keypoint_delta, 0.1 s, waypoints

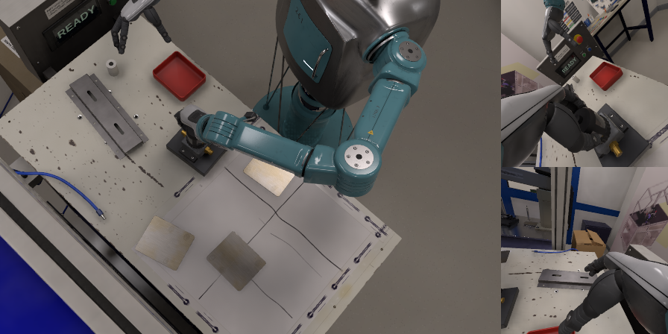R -177 1140 736, 14 88 -46, -96 0 -29, 96, tips 15 -12 123, 21 106 124, 4 106 125. L -41 1211 531, 0 100 -1, 72 0 -69, 43, tips 15 -17 124, 22 -76 125, 4 -76 125. Base. Camera 1324, 7 94 34, 100 -8 0

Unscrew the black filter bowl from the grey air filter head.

R499500500500500501500500501 L500500499502501528499501471t503469491i498521494m501511497 B500500500
